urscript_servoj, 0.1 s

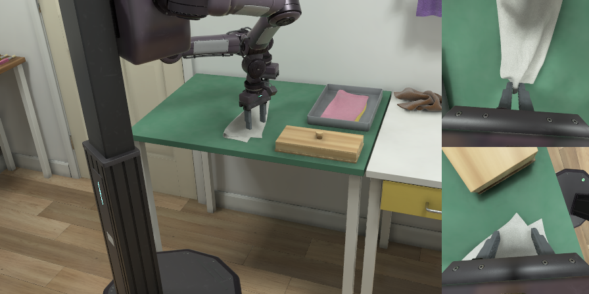R joints 76 0 -124 72 -53 -3 66, 424 12 50, -1 0 -100, -99 -15 1, 60. L joints 25 -2 -8 61 -9 -86 50, 569 150 71, 0 1 -100, -54 84 1, 11. Torso joints 851. Base. Camera -539 -1282 862, 46 74 -49, 82 -56 -7
servoj([1.3226, 0.0000, -2.1710, 1.2546, -0.9279, -0.0608, 1.1553]) # right
rq_move(116) # right
servoj([0.4298, -0.0404, -0.1389, 1.0681, -0.1651, -1.4955, 0.8730]) # left
rq_move(229) # left
set_torso([0.851])
set_base([0.000, 0.000, 0.0000])

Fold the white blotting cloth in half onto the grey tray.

servoj([1.3131, -0.0069, -2.1683, 1.2270, -0.9268, -0.0567, 1.0077]) # right
servoj([0.4306, -0.0403, -0.1394, 1.0646, -0.1648, -1.4929, 0.8729]) # left
rq_move(243) # left
set_base([0.000, 0.000, -0.0001])
